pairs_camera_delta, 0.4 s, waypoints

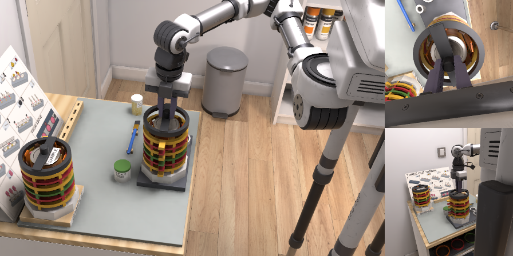R -68 -42 1233, -8 77 64, 98 17 -8, 19. Base. Camera 1005, 8 -76 -64

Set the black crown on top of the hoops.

position x=-1 y=+1 z=+4 grip=-19
